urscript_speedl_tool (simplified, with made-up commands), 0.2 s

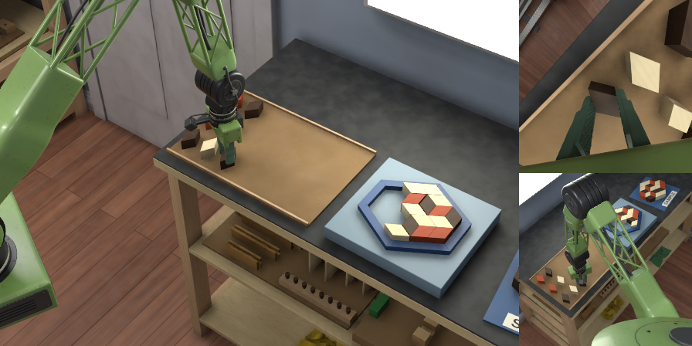R -137 1456 1523, 0 100 0, -42 0 91, 31. Base. Camera 1485, -3 70 71, 100 4 0

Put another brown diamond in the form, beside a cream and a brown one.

speedl(in_tool([0.000, 0.000, -0.075, 0.00, 0.00, 0.00]), a=5)
rq_move(203)
set_base([0.000, 0.000, 0.00])
